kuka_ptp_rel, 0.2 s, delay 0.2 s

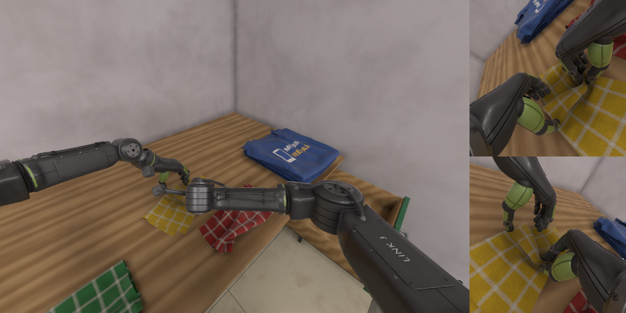R joints 77 1 -93 85 30 -73 99, 528 143 798, 15 24 -96, 99 -2 15, 0, tips 16 35 125, 21 50 125, 7 51 125, -12 45 121, -27 49 109. L joints 95 46 -109 79 113 -42 -26, 580 216 817, -2 0 -100, -65 76 1, 55, tips 15 -12 124, 21 -82 125, 4 -83 125, -12 -83 122, -28 -85 109. Torso joints 310. Base. Head 0 36. Camera 110 2 1295, 81 0 -59, 0 -100 0

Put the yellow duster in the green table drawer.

R: GRIP(0.2)
L: PTP_REL {A1 -0.06, A2 -0.19, A3 -0.72, A4 -0.14, A5 0.44, A6 0.70, A7 -0.37}
L: GRIP(55.6)
